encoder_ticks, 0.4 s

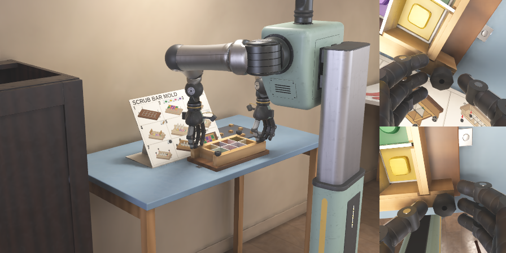R joints 92 56 -122 130 -65 -18 -99, 347 -261 921, -1 0 -100, -19 -98 0, 35, tips 0 -27 145, 23 25 147, 0 25 146, -23 25 146. L joints 86 3 -109 75 -71 1 87, 535 -16 921, 0 0 -100, -26 97 0, 35, tips 0 27 145, 23 -25 146, 0 -25 147, -23 -25 147. Torso joints 846. Base. Camera -780 1721 1638, 59 -76 -28, -79 -61 -1
3093,2685,661,3528,1303,1844,921,35,0,-27,145,23,25,147,0,25,146,-23,25,146,3027,2087,810,2897,1246,2062,3038,35,0,27,145,23,-25,146,0,-25,147,-23,-25,147,846,0,0,2048

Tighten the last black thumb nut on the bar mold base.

3122,2671,625,3536,1318,1842,330,35,0,-27,145,23,25,147,0,25,146,-23,25,146,3018,2090,827,2898,1234,2051,3613,34,0,27,145,23,-24,146,0,-25,147,-23,-24,146,845,0,0,2048
